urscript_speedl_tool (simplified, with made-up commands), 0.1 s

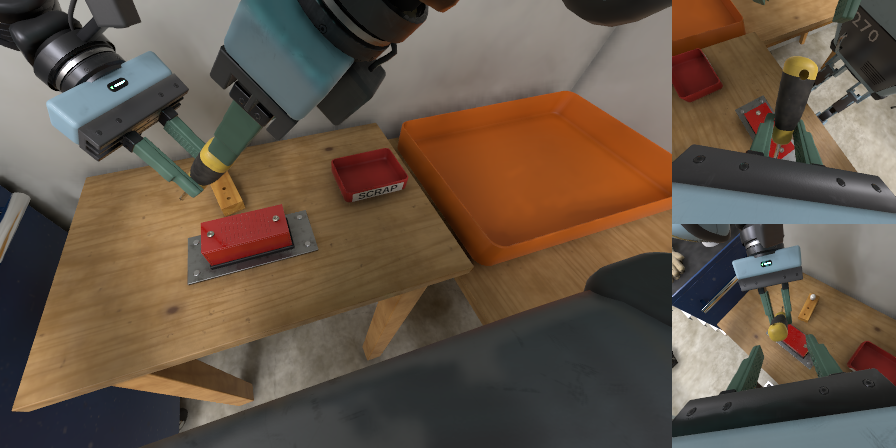R -73 138 205, -61 75 25, 38 0 92, 60. L -158 226 234, 60 74 -29, -44 0 -90, 27. Base. Camera 399, 0 81 59, 100 0 0

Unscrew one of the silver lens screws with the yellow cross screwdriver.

right: speedl(in_tool([0.000, 0.000, 0.000, 0.00, 0.00, 0.00]), a=5)
right: rq_move(117)
left: speedl(in_tool([0.024, -0.009, 0.003, 0.04, 0.05, -0.04]), a=5)
left: rq_move(255)
set_base([0.000, 0.000, 0.00])
